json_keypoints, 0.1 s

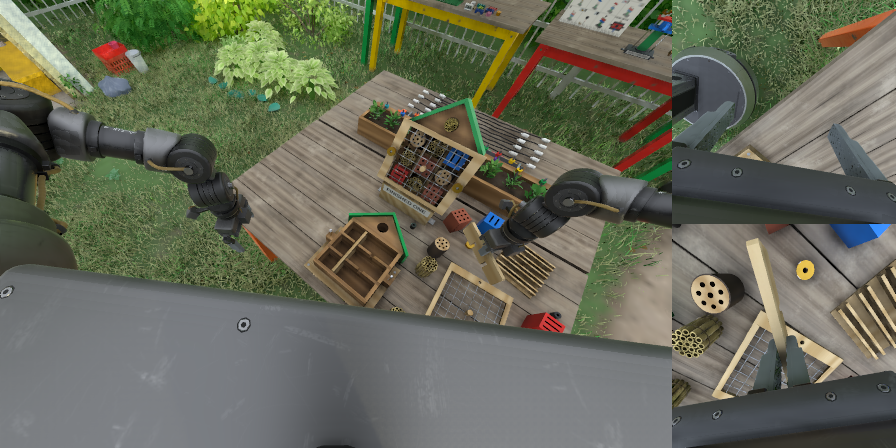R 423 -414 138, 0 -1 -100, 29 -96 1, 8. L 390 325 160, 0 0 -100, 100 7 0, 110. Base. Camera 115 8 778, 48 6 -88, 12 -99 0
{"right": {"points": [423.1, -413.3, 258.2, 419.4, -400.7, 138.1, 427.6, -427.4, 138.3]}, "left": {"points": [390.3, 325.7, 280.1, 455.1, 329.5, 160.1, 325.4, 320.8, 160.1]}, "base": [0.0, 0.0, 0.000]}

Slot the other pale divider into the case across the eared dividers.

{"right": {"points": [414.5, -358.1, 265.1, 413.0, -348.0, 145.1, 416.3, -367.7, 145.0]}, "left": {"points": [390.4, 325.7, 280.1, 455.2, 329.5, 160.1, 325.5, 320.8, 160.1]}, "base": [-0.2, 0.0, 0.000]}
